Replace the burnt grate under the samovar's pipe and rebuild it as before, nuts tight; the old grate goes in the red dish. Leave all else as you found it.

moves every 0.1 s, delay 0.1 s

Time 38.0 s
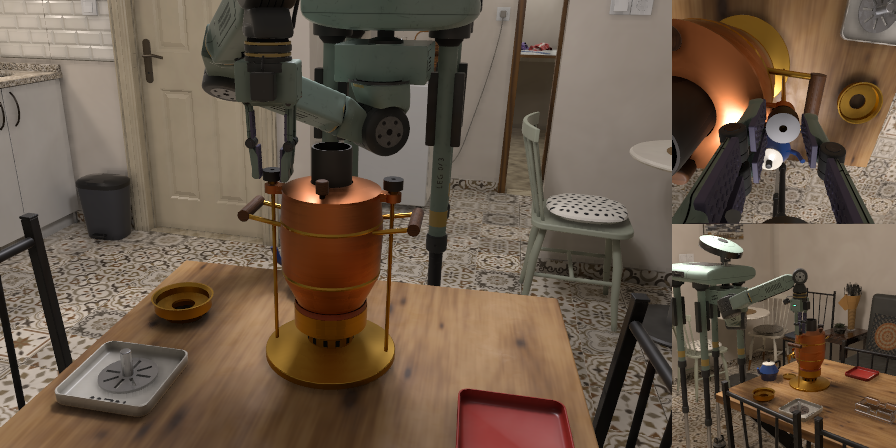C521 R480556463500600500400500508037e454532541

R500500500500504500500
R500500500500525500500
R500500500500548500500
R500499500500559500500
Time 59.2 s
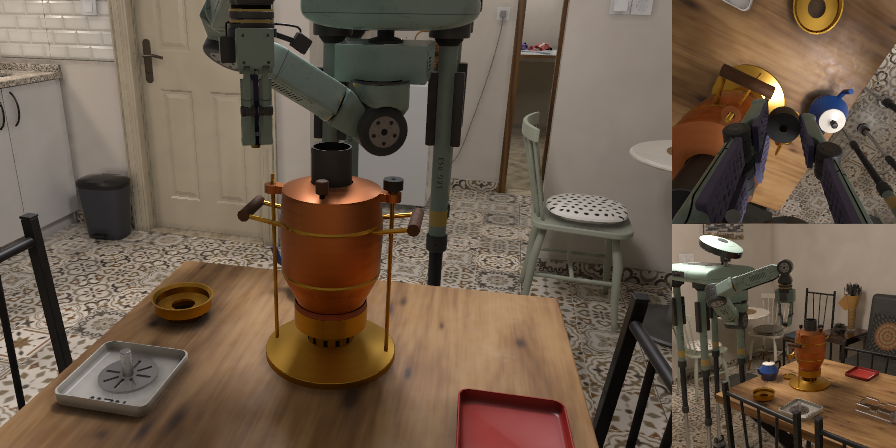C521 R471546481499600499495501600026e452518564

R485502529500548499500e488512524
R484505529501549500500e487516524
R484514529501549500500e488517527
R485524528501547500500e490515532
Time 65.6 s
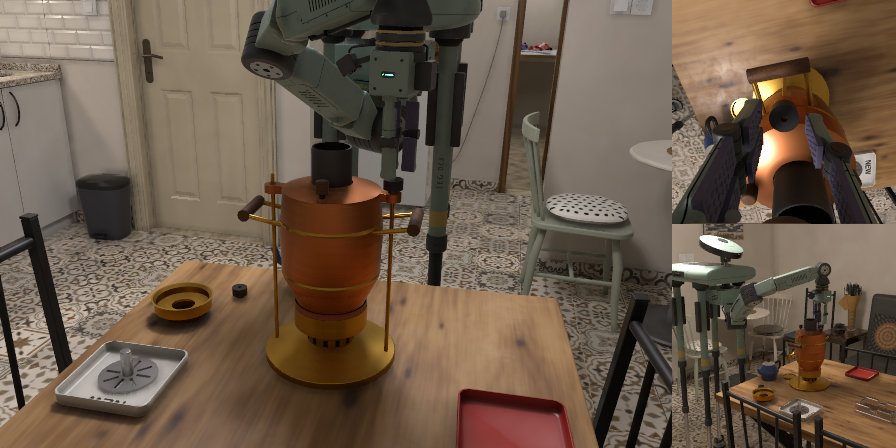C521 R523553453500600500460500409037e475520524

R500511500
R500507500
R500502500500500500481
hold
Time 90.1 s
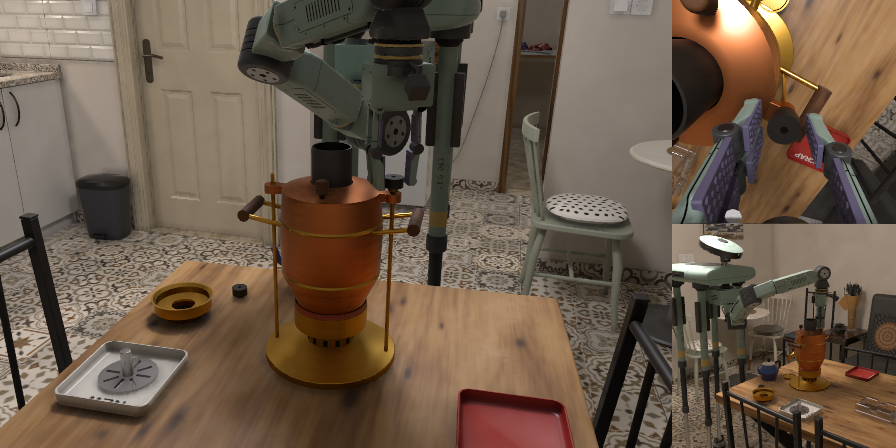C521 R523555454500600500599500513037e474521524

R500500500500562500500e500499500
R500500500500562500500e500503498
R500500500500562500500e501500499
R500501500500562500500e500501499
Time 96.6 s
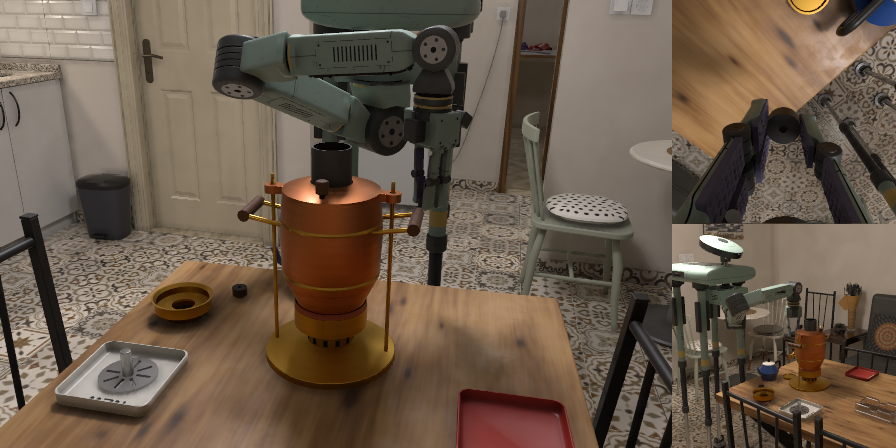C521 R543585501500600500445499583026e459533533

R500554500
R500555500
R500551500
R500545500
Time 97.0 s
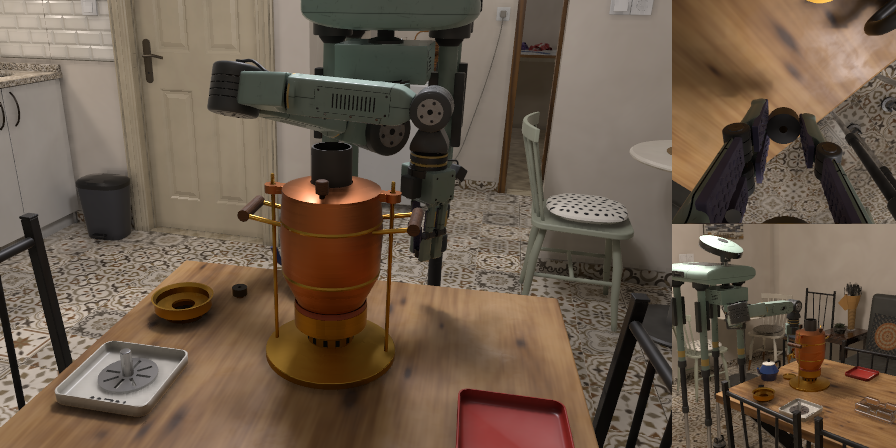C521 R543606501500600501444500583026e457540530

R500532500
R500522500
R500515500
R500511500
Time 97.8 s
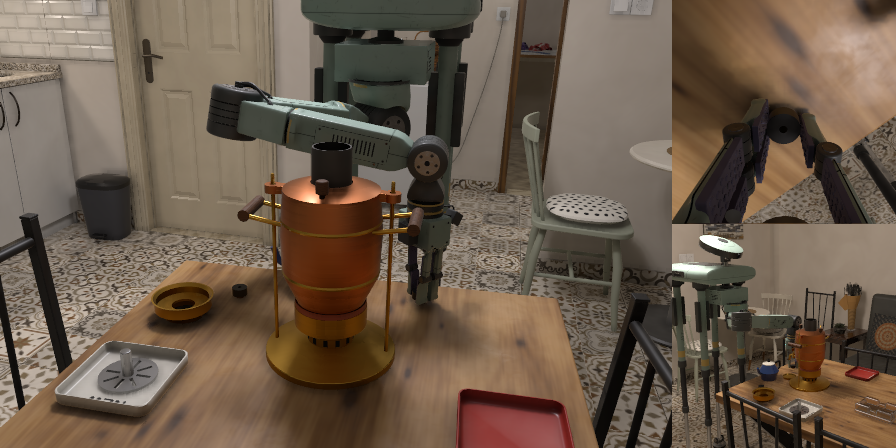C521 R543624501500600500444500583028e457548527

hold
hold
hold
R500488500
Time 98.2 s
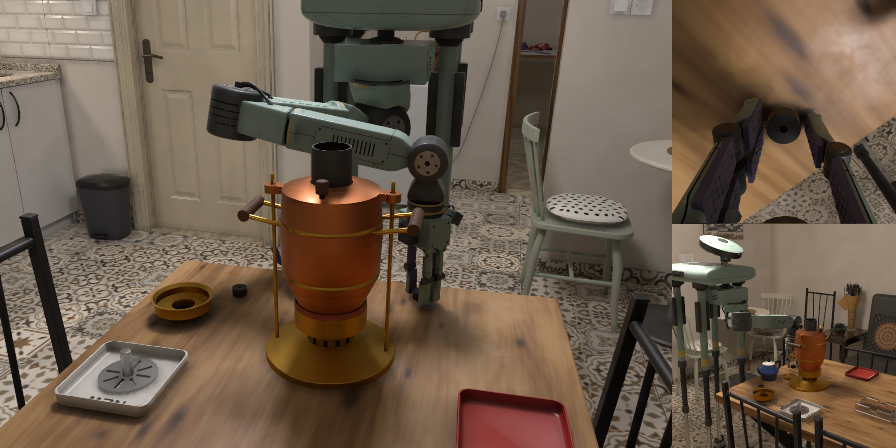C521 R543624501500600500444500583037e457548527

R500476500
R500462500500503500500
R500454500500505499500
R500448500500507498500
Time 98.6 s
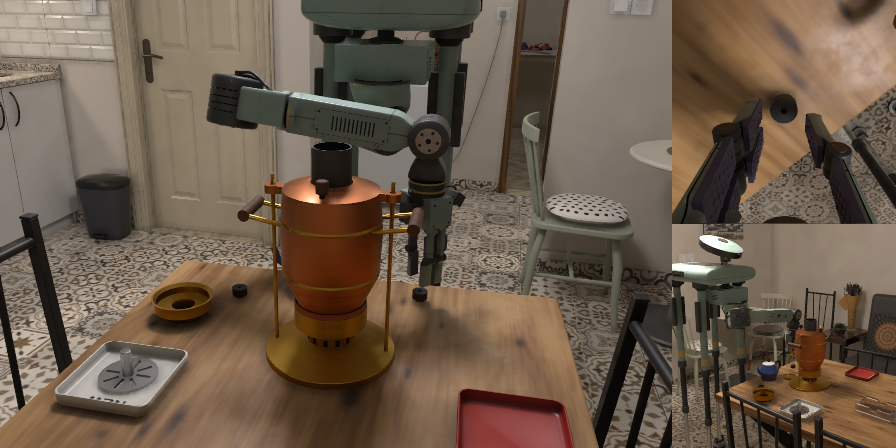C521 R543612501500600500447500585037e457544529

R500447500500509497540
R500448500500510497540
R500446500500510497540
R501446500500509498537e502493502
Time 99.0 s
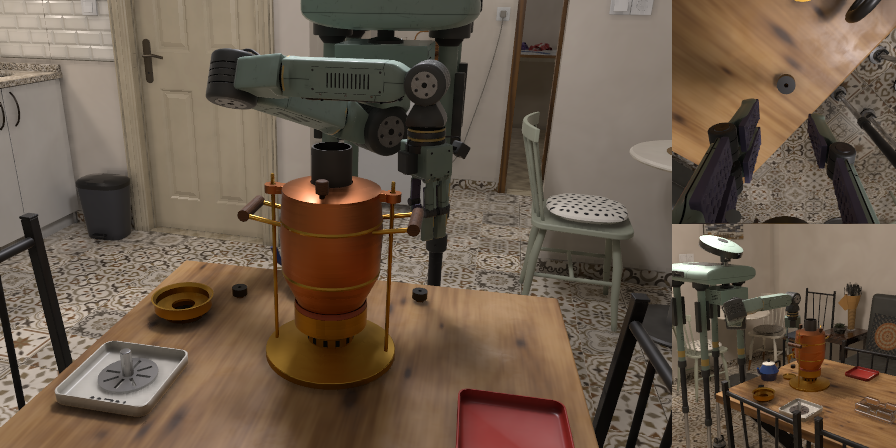C521 R543587501505600499459503591049e456533536

R501445499500510497500e503494500
R500446499501510497500e505487503
R499446499501510497500
R497447497501511497500
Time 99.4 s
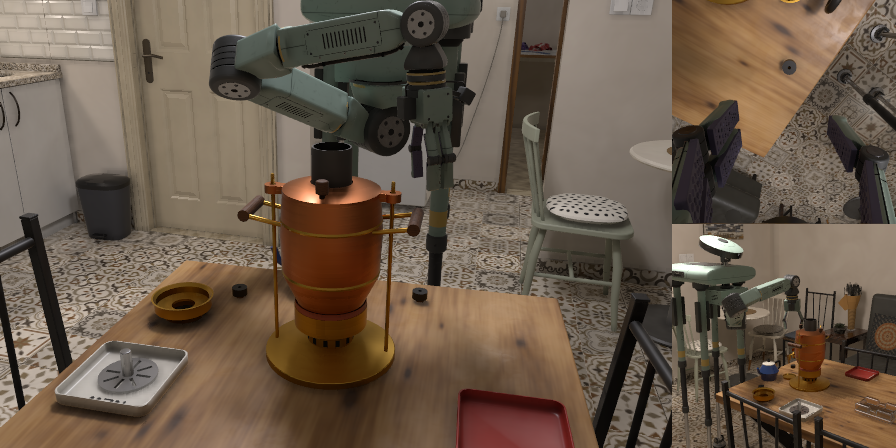C521 R543567501508600498471504596078e457530537

R493449492501511497500
R487452486501512497500
R481457479501512497500
R473467472501512496500
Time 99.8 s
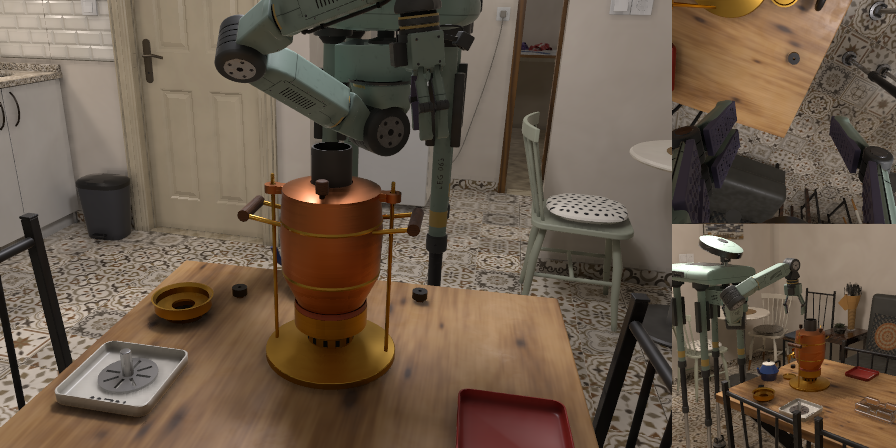C521 R538543495513599497490504599079e460521541

R467477466501512496500
R463487462501511497500
R462494462501510498500
R462500461500509498500
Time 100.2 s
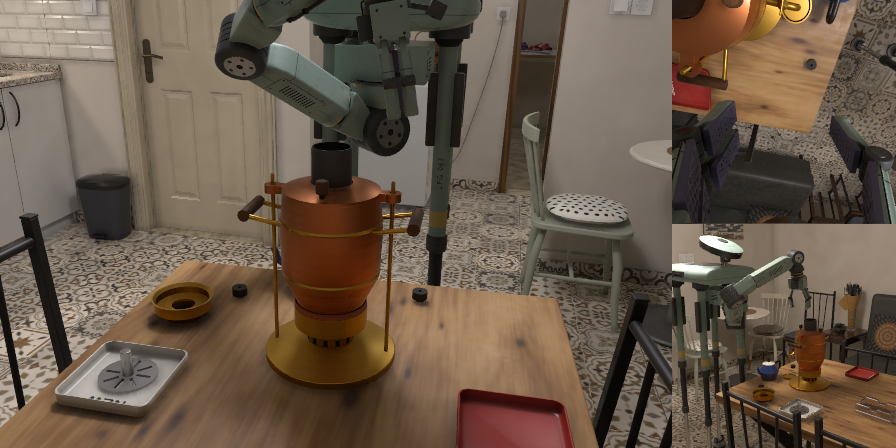C521 R524536480518598497505502600079e460521540

R462503461500508498500
R462504460500508498500
R464504462501508498500
R470504470501506499500
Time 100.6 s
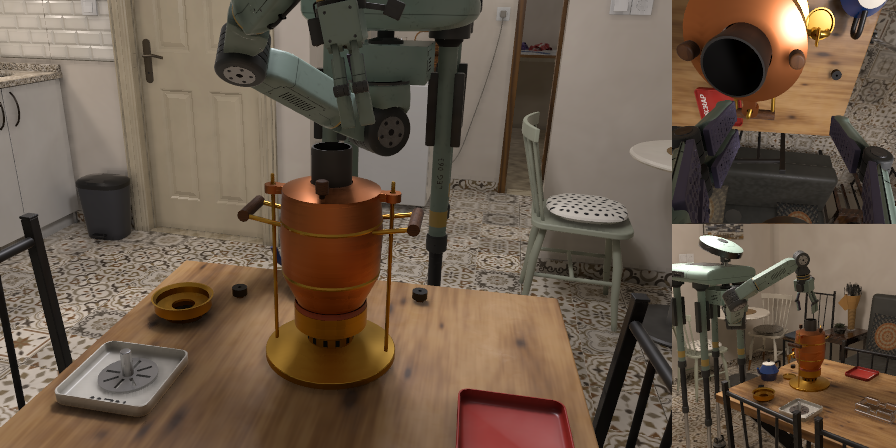C521 R508537464521598496517500599079e461524536

R478503477500505499500
R488502488
hold
hold
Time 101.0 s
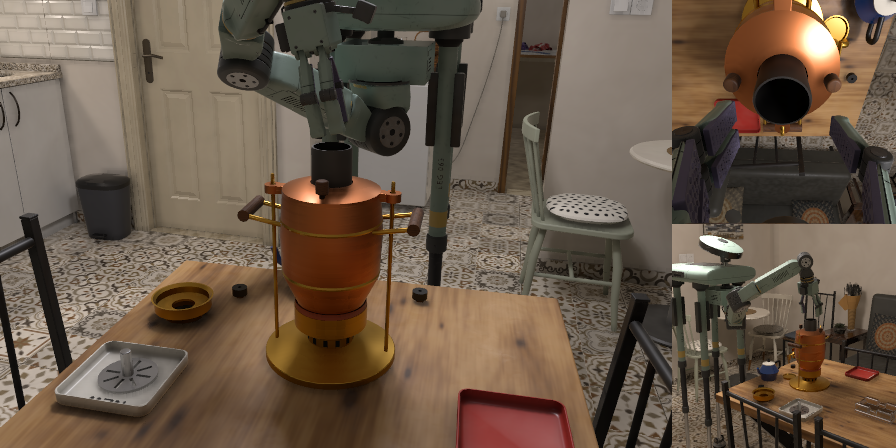C521 R502538458522597496521500598079e462525534

hold
R501510499
R501521499
R500525499
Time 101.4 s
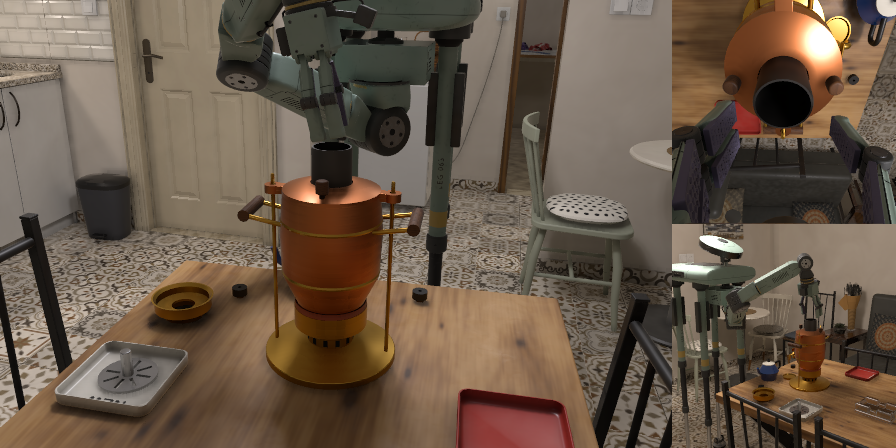C521 R503542458522597495521500598079e461527534

R500522499500501500500e492508505
R500517500
R500513500
R500508500
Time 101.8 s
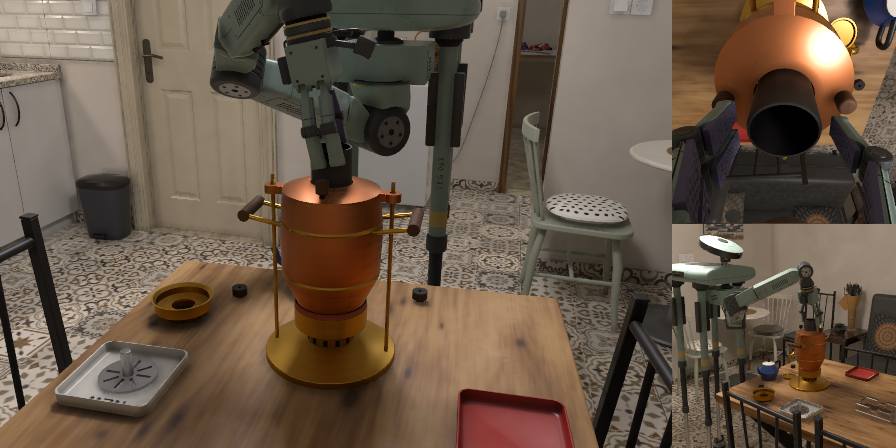C521 R503549458522597495522500598079e458529535

hold
R500500500
R500500500500500500468
hold
hold
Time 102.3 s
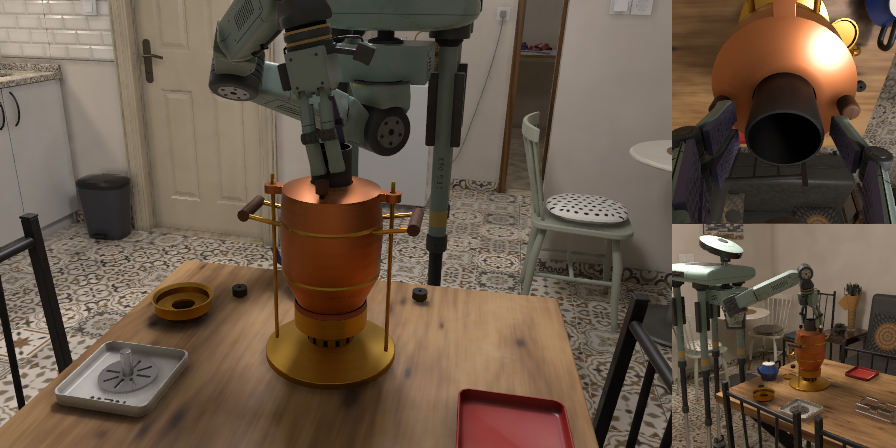C521 R503551458522597495522500598077e458531536

hold
hold
hold
hold
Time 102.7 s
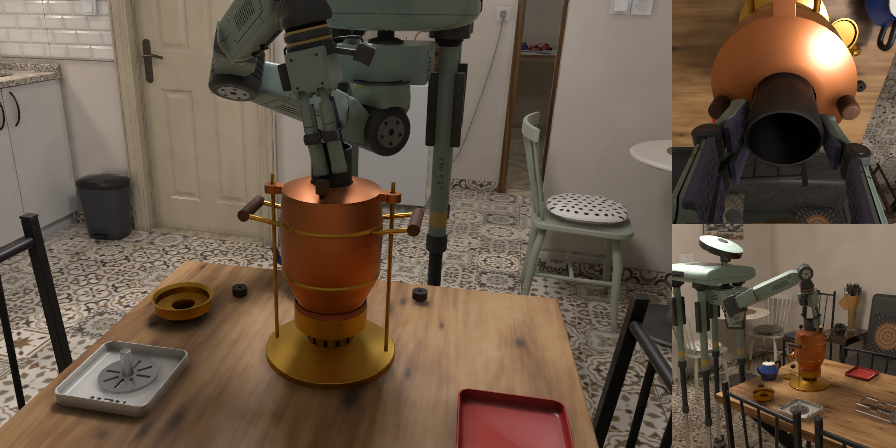C521 R503551458522597495522500598058e458531536

hold
hold
hold
R500498500
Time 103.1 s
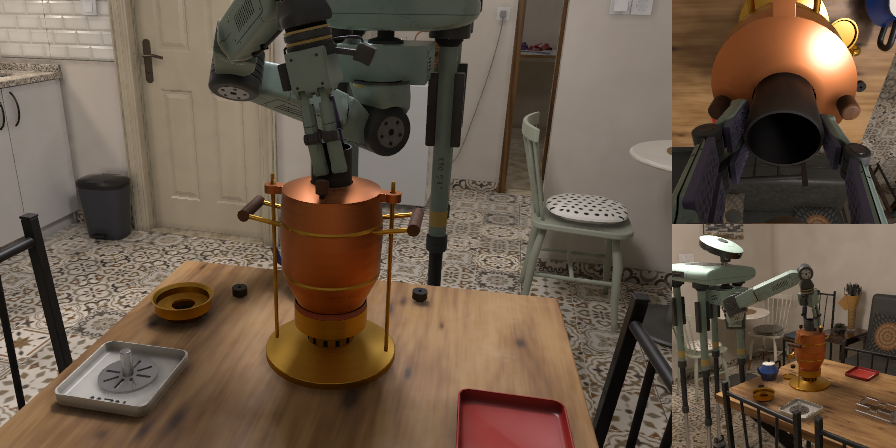C521 R503551458522597495522500598058e458531536

R500491500
R500482500
R500473501
R500467502
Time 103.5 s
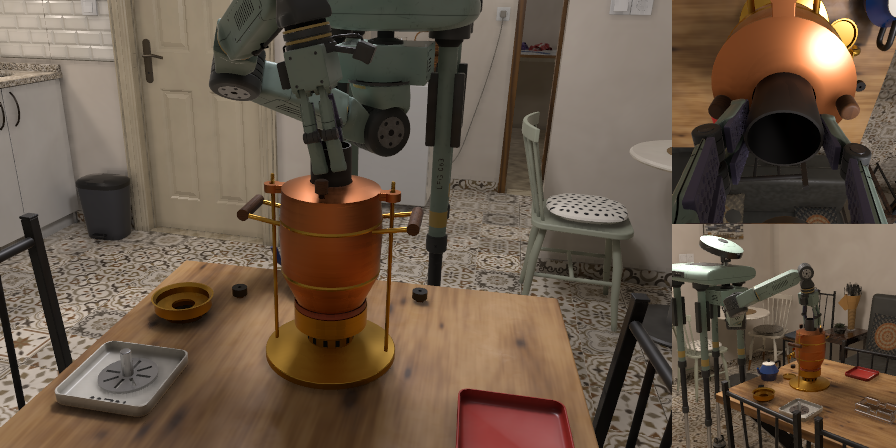C521 R503548457522597496522499598057e459529535

R500462502
R500464501
R501468501
R500474501
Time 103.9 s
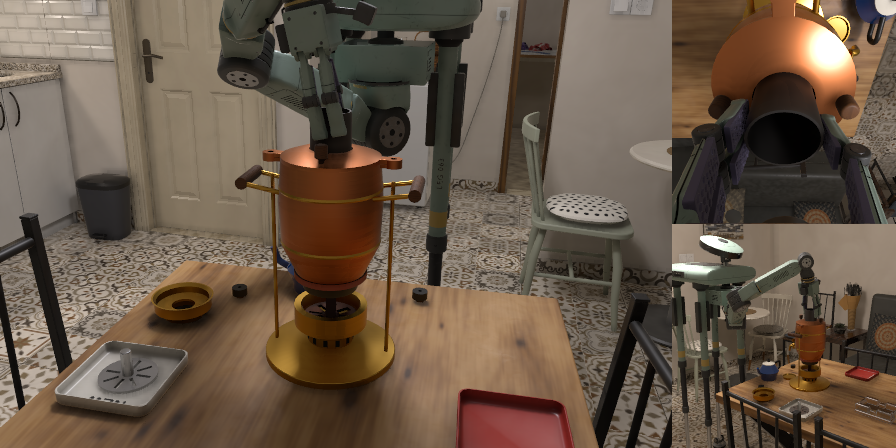C521 R502537458522597496522499598057e463523534

R500483501
R500491501
hold
hold
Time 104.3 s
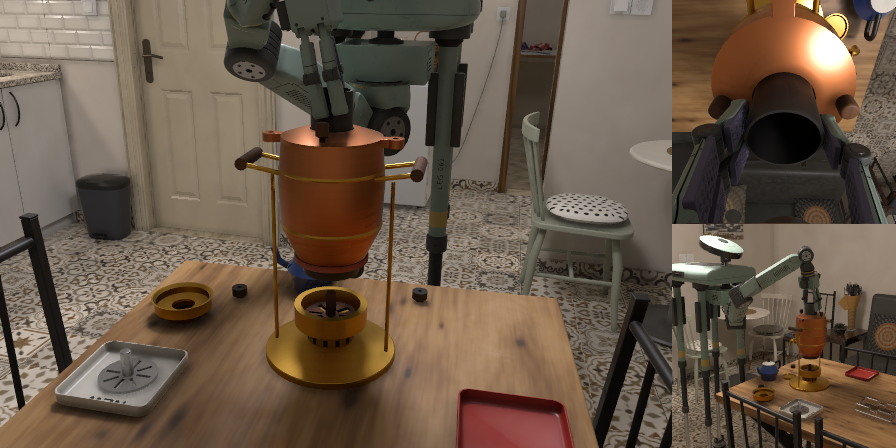C521 R503531457522597495522500598057e466521533

hold
hold
R500494502
hold
hold
R500494502
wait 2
R501494506
R502494512
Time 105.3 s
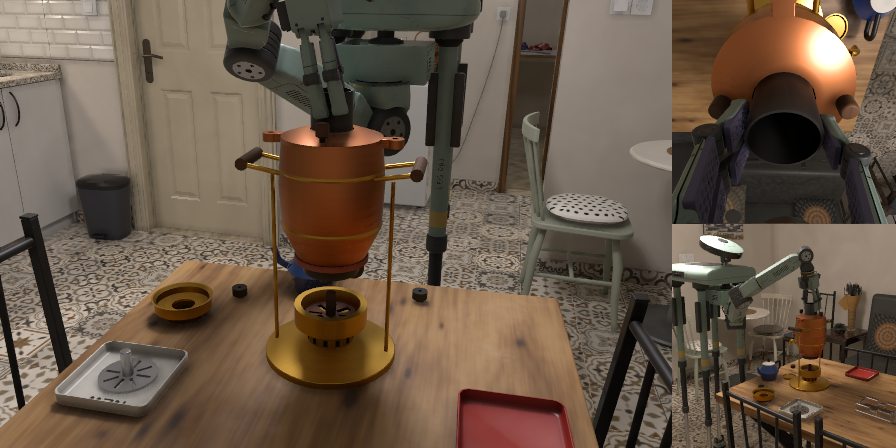C521 R503531458522597495522500598057e466521533

R503493519
R504493523
R506494529
R508494535
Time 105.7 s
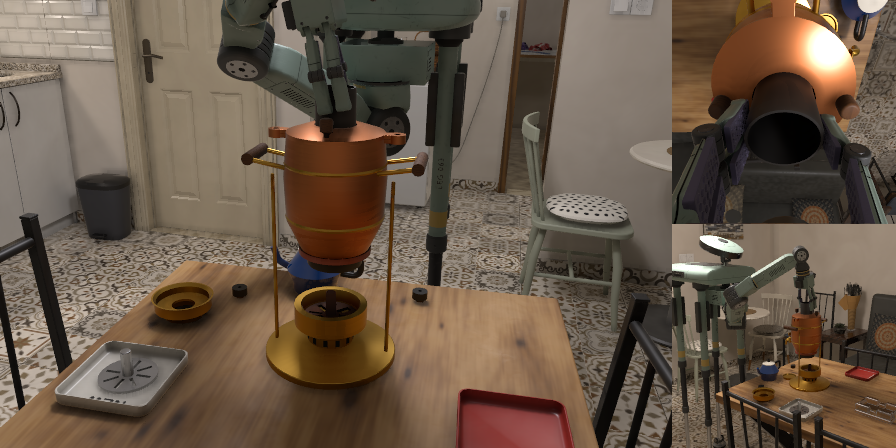C521 R504531466522597495522500598057e462521538

R510494541
R514495545
R518496543
R522497539501499500500
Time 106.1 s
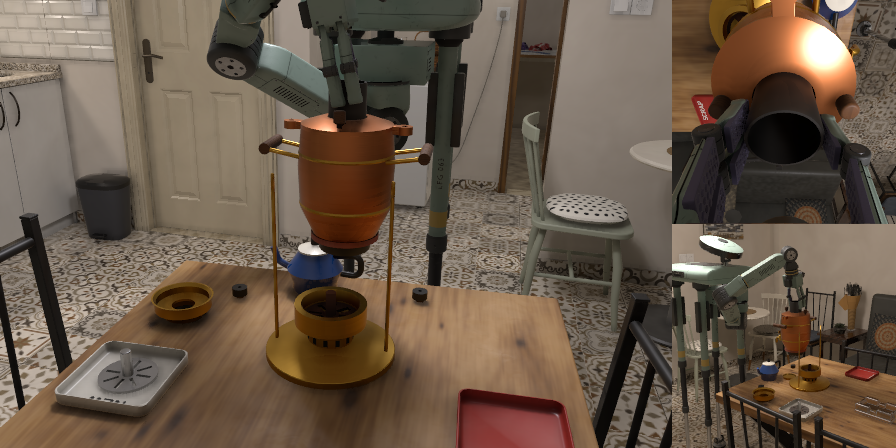C521 R510532485522597495522500597057e455521551

R527499533e497496514
R531501526e500494508
R537503518e505491501
R541504512e508492492
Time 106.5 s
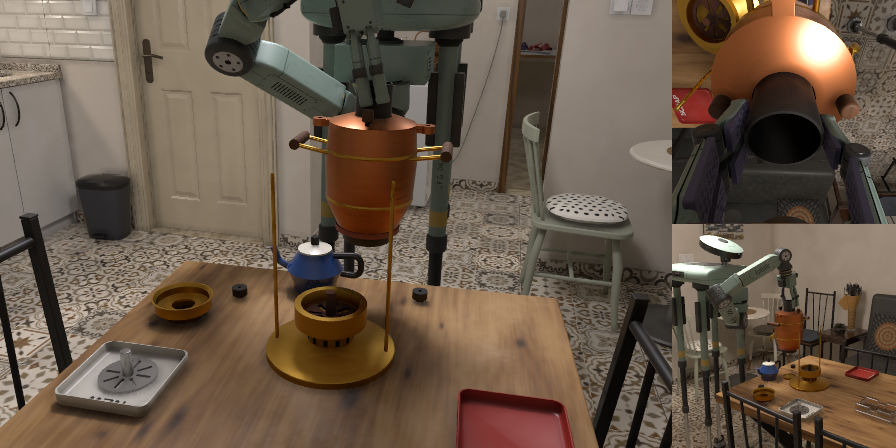C521 R523534496521598495522500598058e454519554

R543505504e511500475
R546506499e514502466
R546507495e518505460
R547508493e522508455
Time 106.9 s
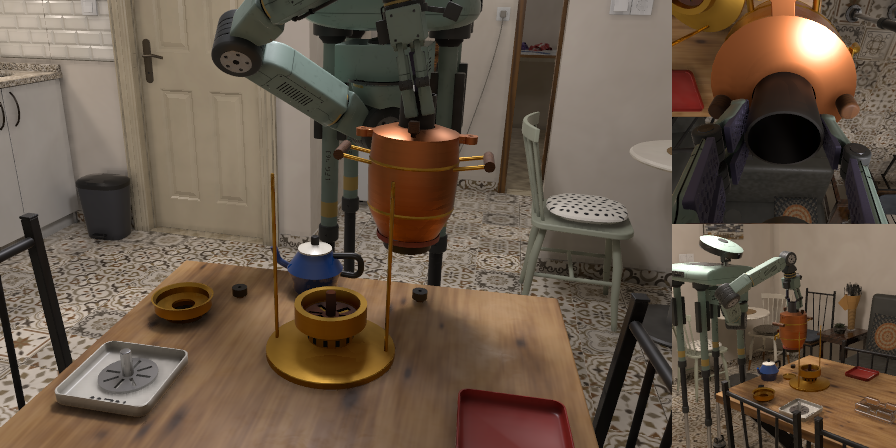C521 R540539497522598495522500598057e458520546

R547509492501500500500e525508456
R545510491e528509458
R542512492e526511463
R538516493
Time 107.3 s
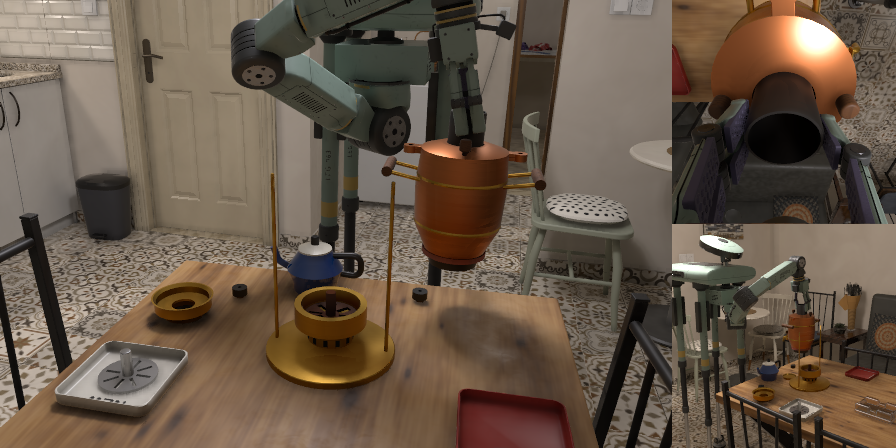C521 R562546493521598495522500598057e471524524

R532520494
R527521495e516512479
R520521496e512521478
R514520497
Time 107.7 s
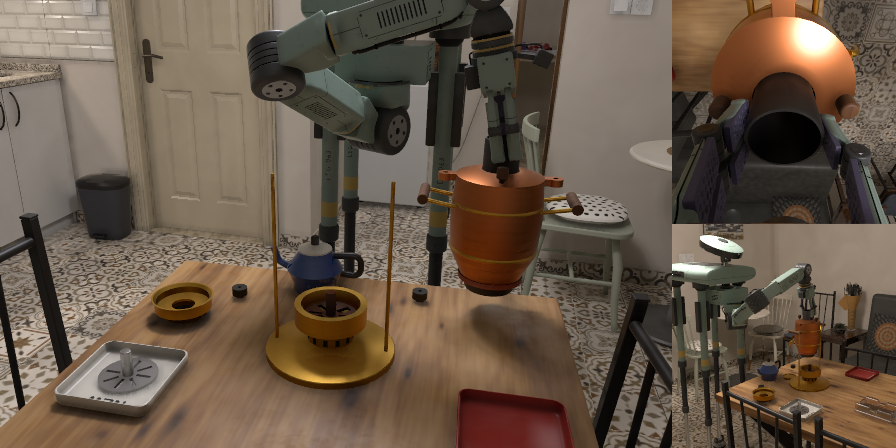C521 R574557491522598495522500598058e479529515

R508518499
R504514500
R501510501
R500504500
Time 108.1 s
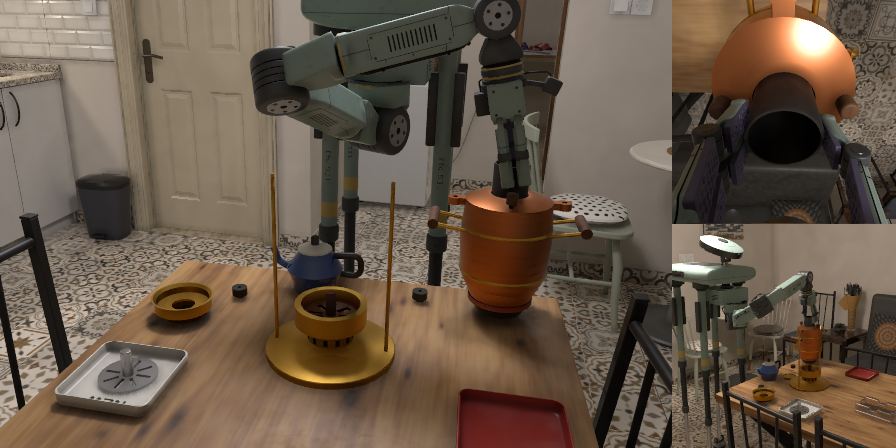C521 R577566491522598496522500598057e479533513

R499498500
R499502501500500500521
hold
hold
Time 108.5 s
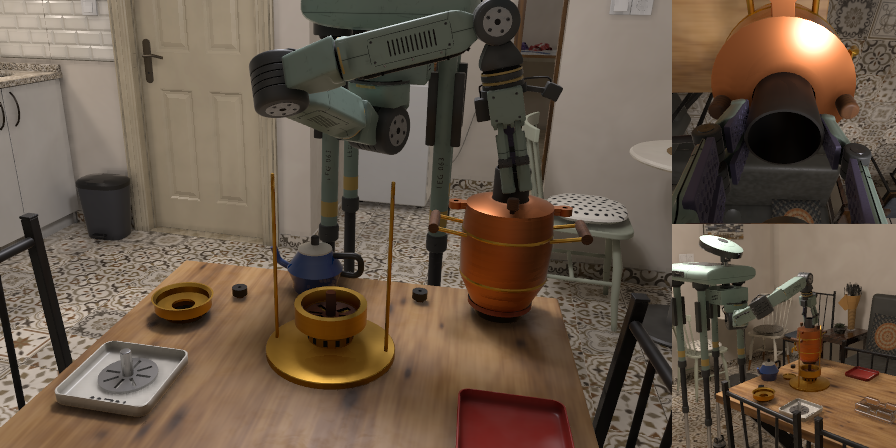C521 R577567491522597495522500598061e479534513

hold
hold
hold
hold
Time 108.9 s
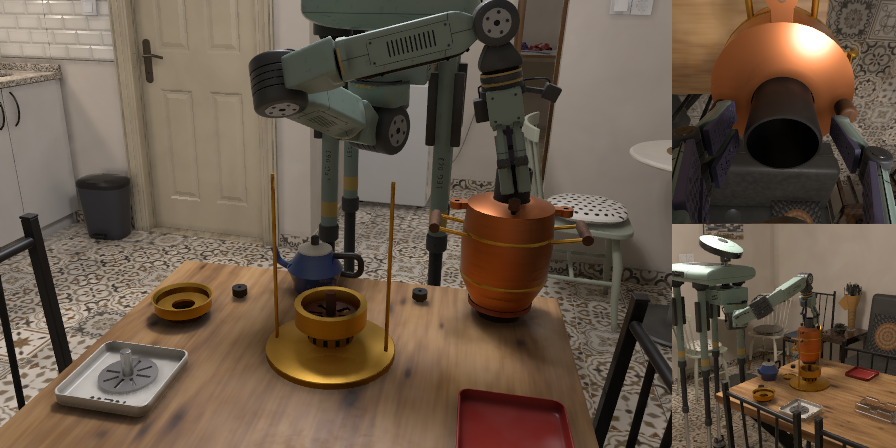C521 R577567491522597496522499598079e479534513

hold
hold
hold
R499500499
R499500498
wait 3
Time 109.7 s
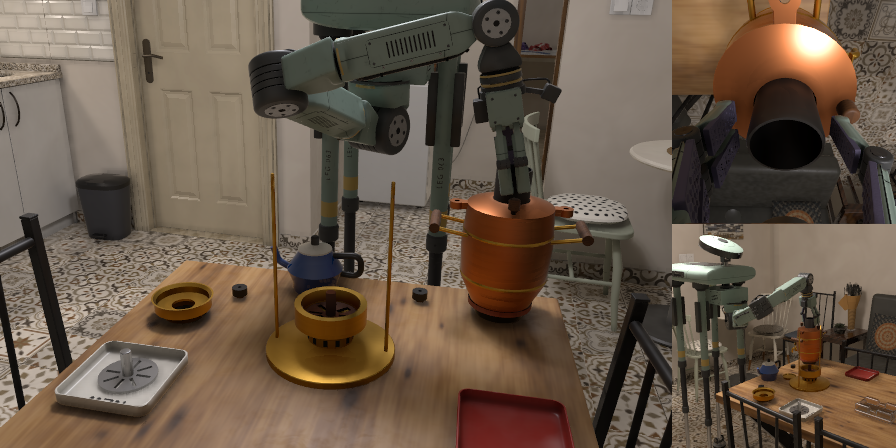C521 R576567490522598496522499598079e479534513

R500488501
R498475500500499500500
R488467498498492502500
R474466496497484503500
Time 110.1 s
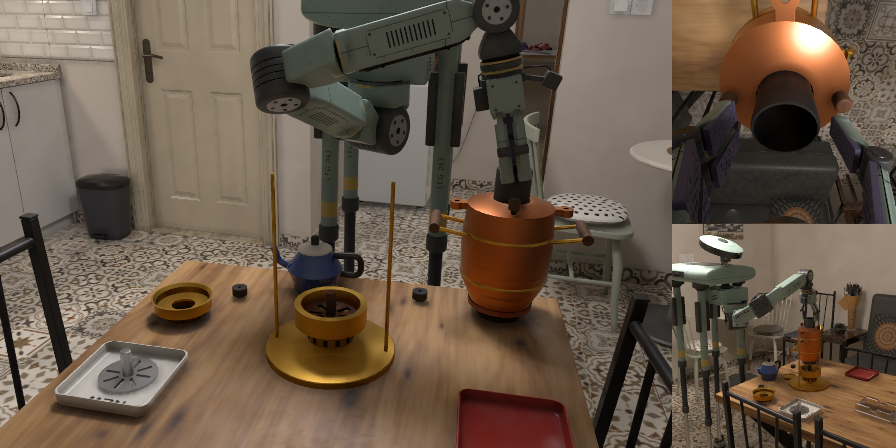C521 R574559490521598496517501598079e479531514

R459478494496476504500
R449492493496470505461e476511513
R443498493496467507500e471504522
R442498493496466507500e471498528
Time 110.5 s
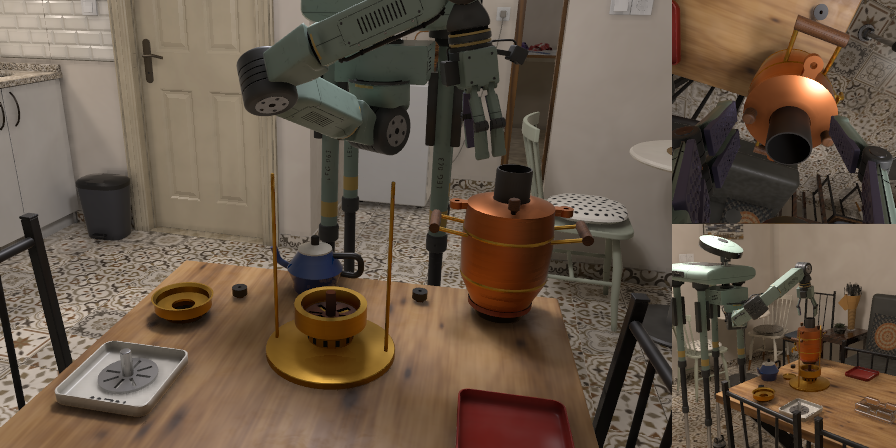C521 R555553487516599497477506597072e470533519

R442498493496466506500e473492533
R443499492497466506500e476494531
R443501491497466506500e479494530
R446504489498466506500e483494528
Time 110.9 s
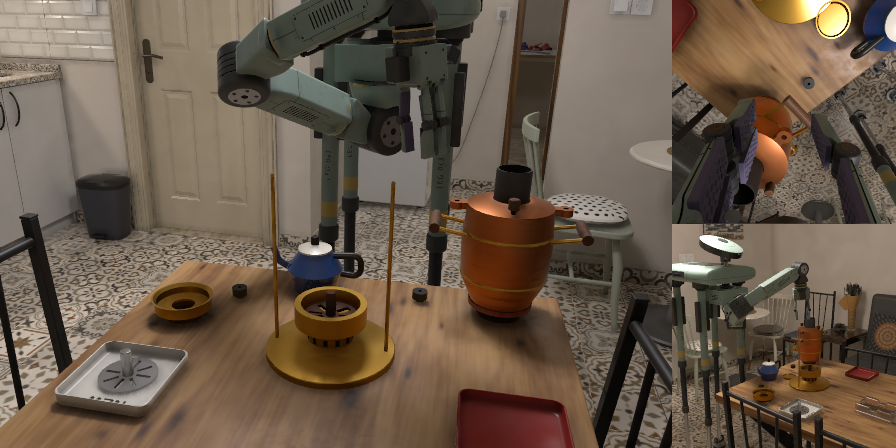C521 R531552484509600498433508574039e459532532

R449511484499469506500e487496523
R453520478499471505500e490503514
R463530473500476504500e494506505
R472536470500482503500e497507499
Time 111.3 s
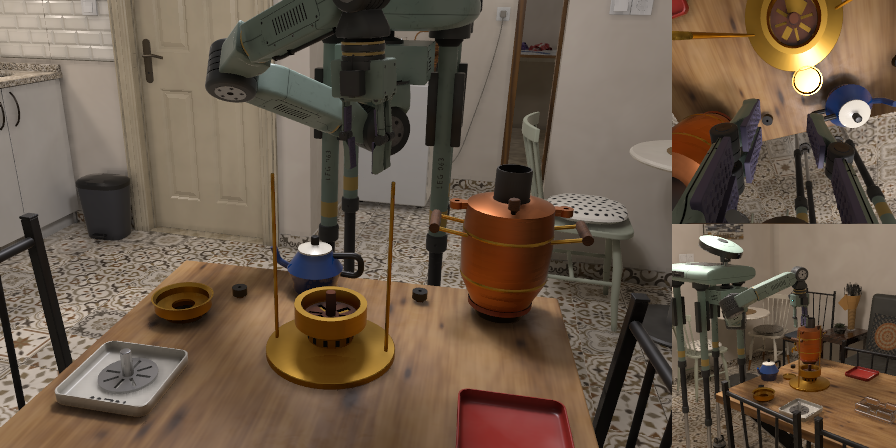C521 R511560475503600500409503541040e455532539

R479540468499486503500e499513492
R484542467499489502500
R488546470499491502500
R492546476499493501500
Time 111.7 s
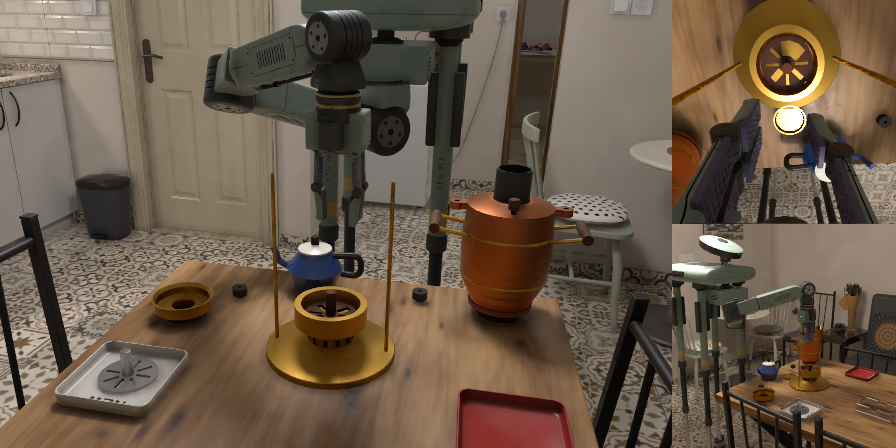C521 R504575463501600501403501526040e455537536

R496540486
R499531495
R501518499
hold
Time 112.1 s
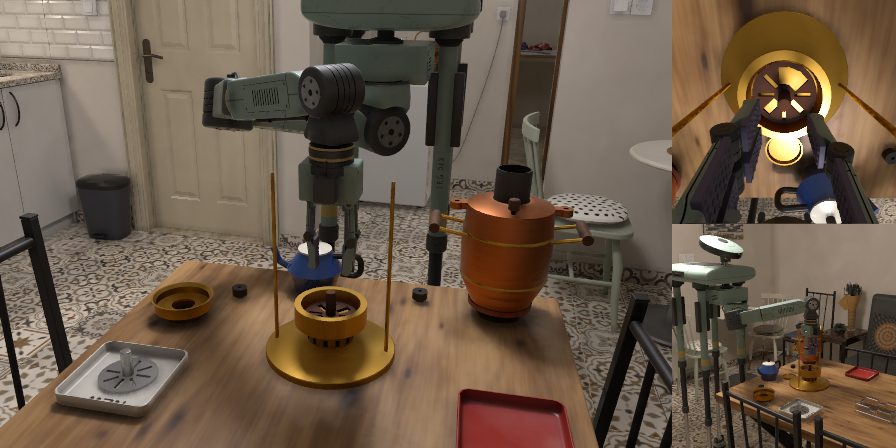C521 R502591458500600500402500521040e453547533

hold
R501500500
hold
hold
R500511500498499501500
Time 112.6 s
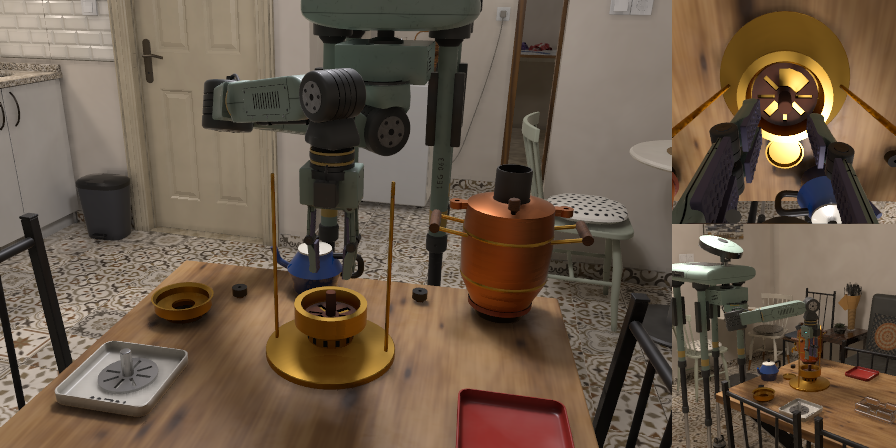C521 R502591458500600500402500521040e453547533

R500522500496499501500
R499527500496500501500
R499524499496501501500
R500519500
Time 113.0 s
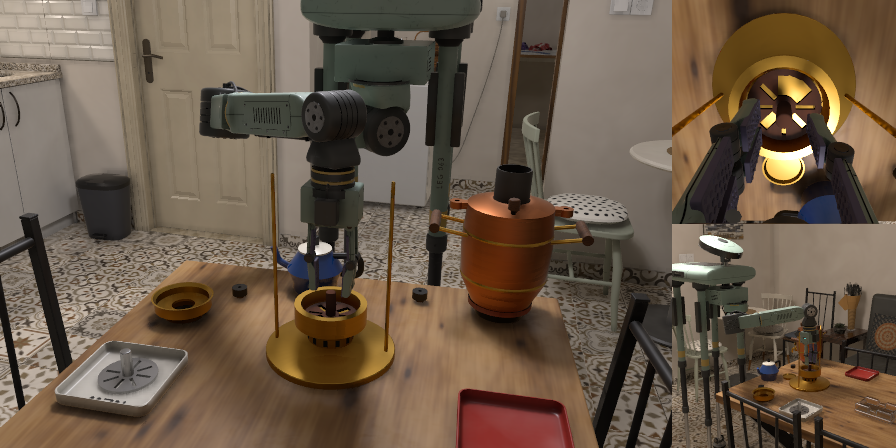C521 R502601458499600494402500521040e451551535

R500515500499500500500
R500508500
R500503500
hold
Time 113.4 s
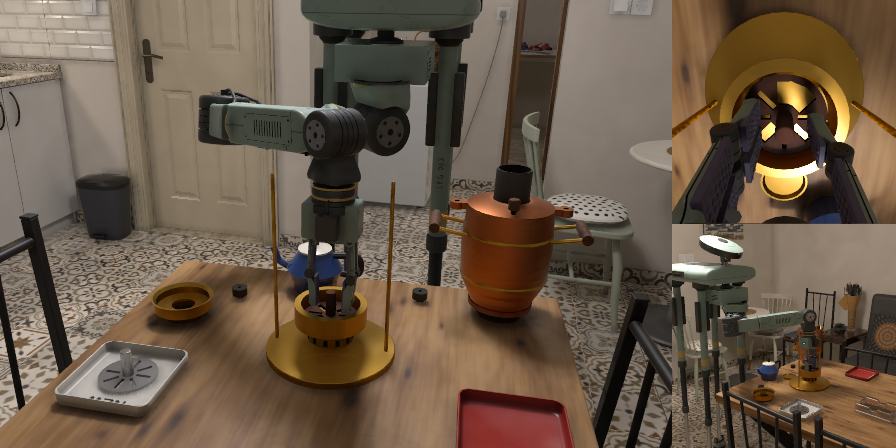C521 R502605458498600493402500521040e450554535

R500500500500500500468
hold
hold
hold
hold
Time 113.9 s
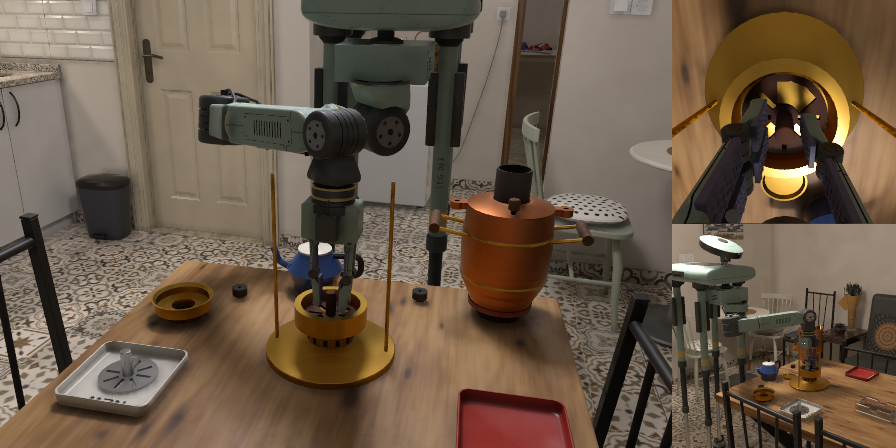C521 R502605458498600493402500521019e450554535

hold
hold
hold
R500499500
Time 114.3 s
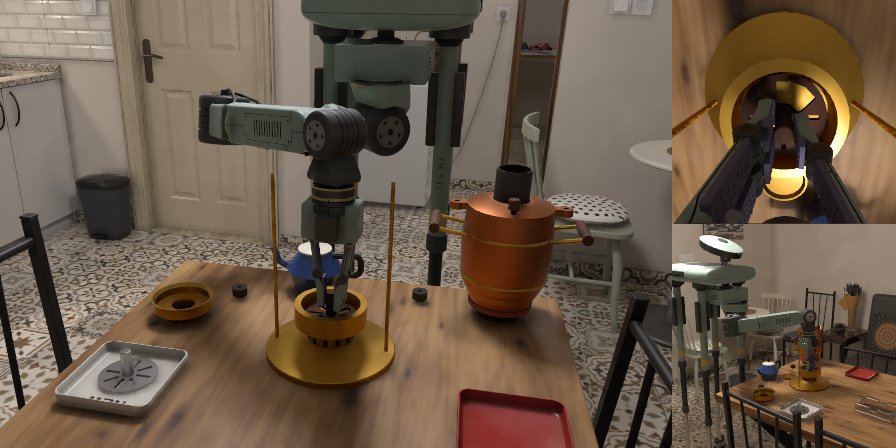C521 R502605458498600493402500521015e450554535

R500493500
R500485500
R500479500
R500476500
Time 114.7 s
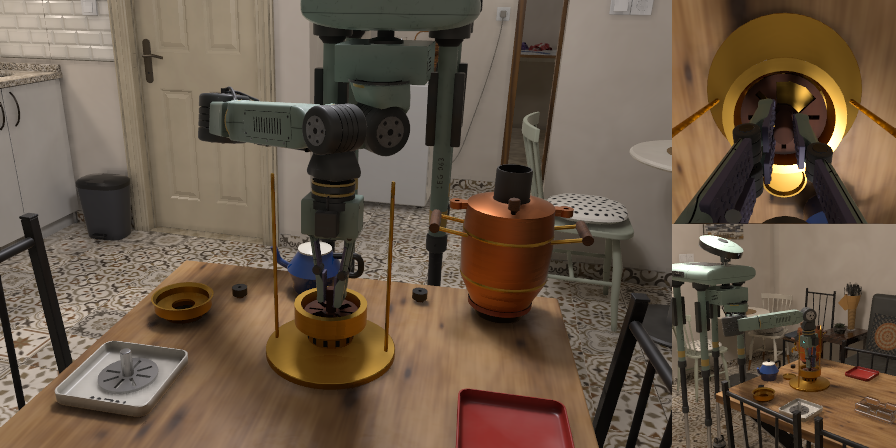C521 R502601458499600493402500521015e451551535

R500478500
R500481500
R500489500
hold
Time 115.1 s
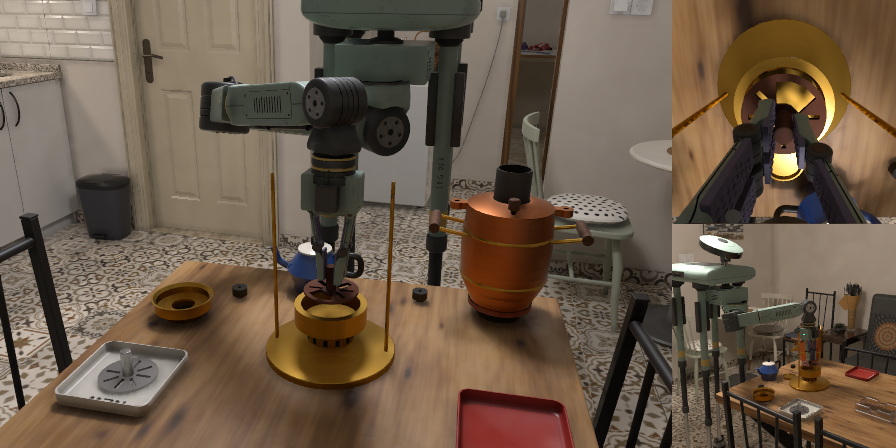C521 R502593458498600493402500521015e452548535

hold
hold
R498498490
R495496478500501500500
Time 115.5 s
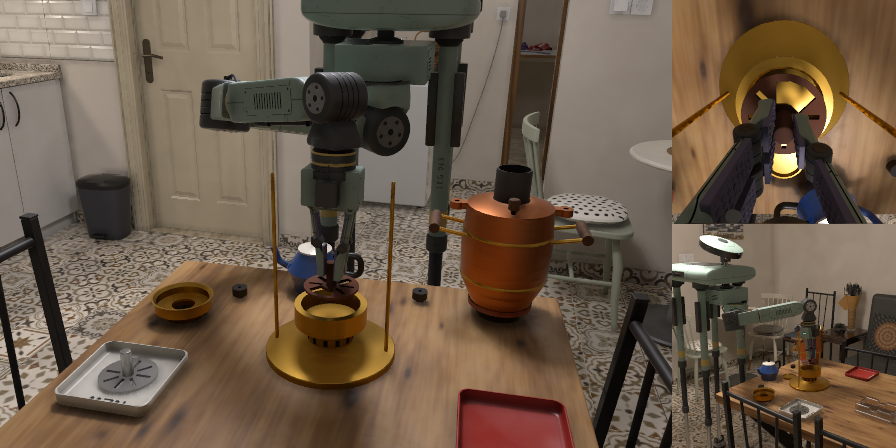C521 R502592457499600493402500521015e452547534

R493495464
R494494456499502500500
R499493450499504501500
R507494450499505501500
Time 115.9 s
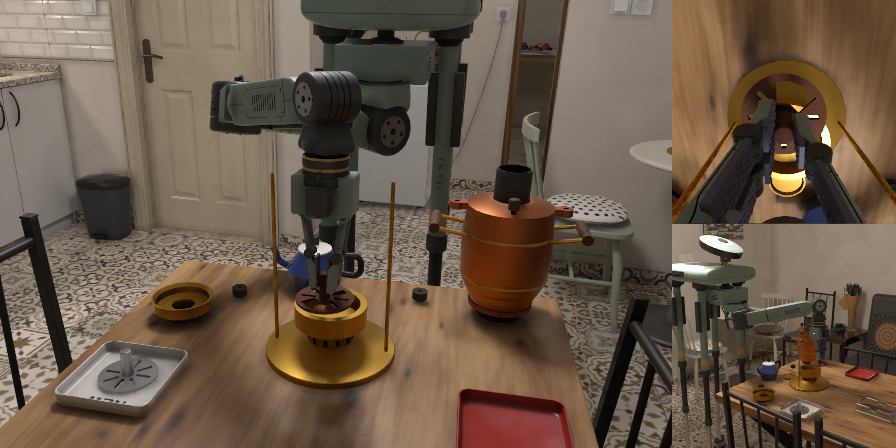C521 R500590439499600494403500525015e462546522

R518495453499506501500
R528497456499507500500
R538499464499508500500
R544501472499508501500
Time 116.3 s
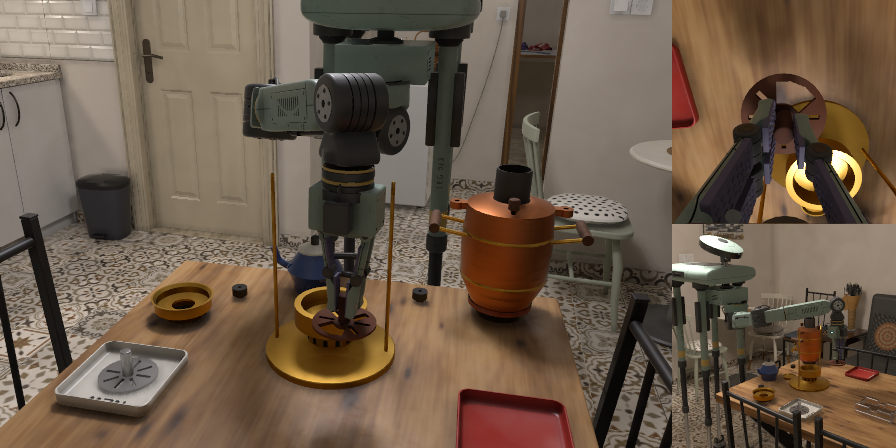C521 R510589421498600495406500534015e480545508

R549501479499508501500
R552502483499509500500
R552503485499509500500
R551504485499508500500
